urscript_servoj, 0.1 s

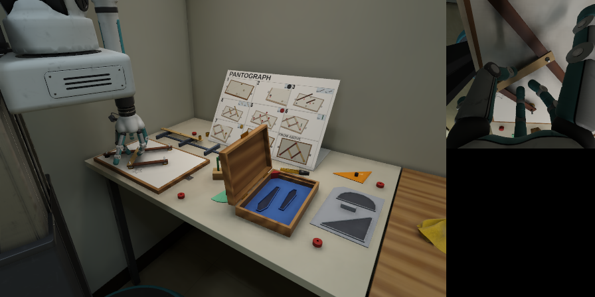R joints -63 57 121 -7 2 100, 230 333 835, 1 0 -100, 87 -49 0, 30, tips 0 -23 146, 111 -36 131, 14 18 146, -13 18 146, -111 -36 131. Torso joints 863. Base. Camera 35 -615 1266, 48 76 -43, 84 -54 -2
servoj([-1.0989, 0.9924, 2.1139, -0.1297, 0.0282, 1.7380])
rq_move(207)
set_thumb([0.000, -0.023, 0.146])
set_index([0.111, -0.036, 0.131])
set_middle([0.014, 0.018, 0.146])
set_ring([-0.013, 0.018, 0.146])
set_little([-0.111, -0.036, 0.131])
set_torso([0.863])
set_base([0.000, 0.000, 0.0000])

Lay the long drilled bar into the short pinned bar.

servoj([-1.0446, 0.9309, 2.0847, 0.0168, 0.1264, 1.4528])
rq_move(206)
set_thumb([0.000, -0.024, 0.147])
set_index([0.112, -0.037, 0.130])
set_middle([0.014, 0.019, 0.146])
set_ring([-0.014, 0.019, 0.146])
set_little([-0.113, -0.037, 0.130])
